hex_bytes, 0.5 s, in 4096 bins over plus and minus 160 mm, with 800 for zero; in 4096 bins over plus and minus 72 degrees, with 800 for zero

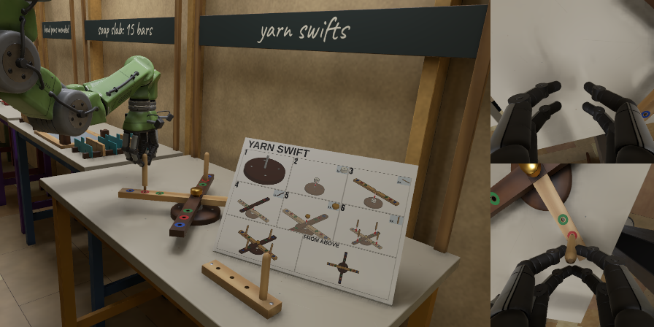R -290 317 1075, 0 100 0, -52 0 -85, 9, tips 18 -14 146, 18 11 146, -18 4 145, -18 -5 145. L -321 345 1283, 0 100 0, 40 0 -91, 34, tips 18 25 147, 18 -25 146, -18 -25 147, -18 25 146. Base. Camera 470, 2 27 96, 100 -7 0

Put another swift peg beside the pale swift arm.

80D80D84F800800800FFF800800800800800800800800800800800800800800800800800800BB5800800800800800800800800800800800800800800800
